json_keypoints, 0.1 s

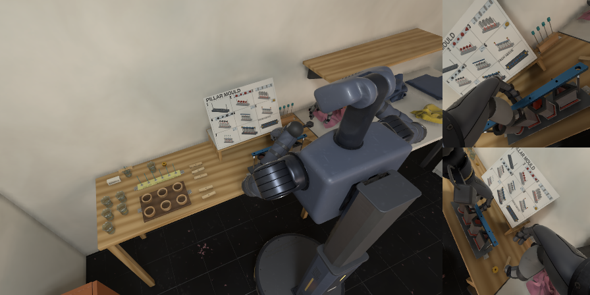R 430 -270 275, -1 0 -100, 86 50 -1, 57, tips 15 11 124, 24 83 125, 6 83 125, -10 40 66, -21 39 60. L 449 -65 171, 1 0 -100, -100 -2 -1, 13, tips 15 -33 124, 23 -61 125, 7 -61 125, -10 -42 56, -22 -42 51. Base. Camera -286 486 1097, 66 -20 -72, -37 -93 -8
{"right": {"points": [430.4, -270.0, 394.6, 396.6, -289.6, 274.9, 462.9, -251.0, 274.4], "thumb": [15.2, 11.1, 124.1], "index": [23.9, 82.7, 125.1], "middle": [5.9, 83.0, 124.8], "ring": [-9.8, 40.1, 66.0], "little": [-21.0, 38.9, 59.5]}, "left": {"points": [447.2, -65.4, 290.5, 432.4, -65.3, 170.3, 465.0, -64.7, 170.7], "thumb": [14.6, -33.2, 123.8], "index": [23.4, -60.6, 125.3], "middle": [6.5, -61.0, 124.8], "ring": [-10.0, -42.2, 56.1], "little": [-21.7, -42.1, 50.6]}, "base": [0.0, 0.0, 0.000]}

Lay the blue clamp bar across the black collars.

{"right": {"points": [430.2, -269.6, 394.8, 396.5, -289.2, 275.1, 462.8, -250.6, 274.6], "thumb": [15.3, 11.7, 124.1], "index": [23.9, 82.6, 125.1], "middle": [5.8, 82.9, 124.8], "ring": [-9.9, 40.3, 65.7], "little": [-20.7, 38.8, 59.5]}, "left": {"points": [447.2, -64.6, 285.4, 438.7, -64.3, 165.2, 458.7, -64.0, 165.5], "thumb": [16.9, -54.0, 115.9], "index": [22.0, -50.0, 121.8], "middle": [5.8, -51.0, 120.5], "ring": [-10.5, -41.7, 56.8], "little": [-21.3, -41.7, 51.3]}}
